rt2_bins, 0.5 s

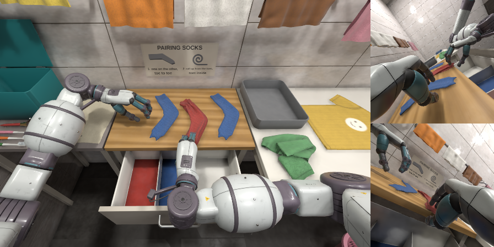R 576 -9 852, 69 -10 -72, 71 -12 70, 36, tips 21 30 154, 30 85 155, 6 86 154. L 707 186 901, 0 -50 -86, 0 86 -50, 36, tips 21 -30 154, 30 -86 155, 6 -86 155. Base. Head 0 48. Camera 209 0 1407, 67 0 -74, 0 -100 0

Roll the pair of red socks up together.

0 137 127 122 128 135 118 178 128 128 128 128 128 128 128 128 128 128 128 128 128 128 128 177 128 128 128 128 128 128 128 128 128 128 128 128 128 128
